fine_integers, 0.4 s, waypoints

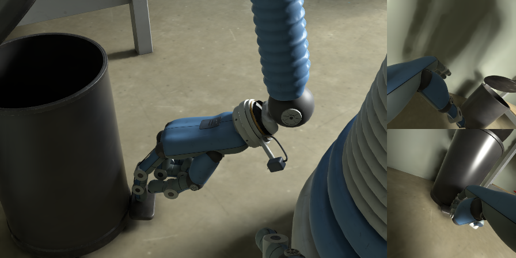R 406 -378 31, 33 -8 -94, 80 -51 32, 0, tips 39 114 163, 37 133 200, 9 64 103, -18 56 98. L 480 31 324, 19 -92 -35, -98 -15 -13, 154, tips 26 17 196, 37 -167 199, 7 -168 200, -22 -169 194. Camera 608 426 841, -24 -75 -61, -94 34 -5
40612,-37754,3110,25166,14090,3673,0,3899,11360,16302,3678,13275,19960,941,6439,10330,-1797,5614,9841,48042,3106,32370,15616,-14718,12208,15360,2641,1727,19639,3709,-16703,19851,700,-16765,19956,-2208,-16858,19365

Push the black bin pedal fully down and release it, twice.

40304,-37716,746,25558,14267,3337,0,3871,11315,16332,3807,12579,20131,943,6441,10306,-1806,6015,9447,48074,3111,32375,15612,-14721,12217,15360,2641,1727,19639,3709,-16703,19851,700,-16764,19956,-2208,-16858,19365
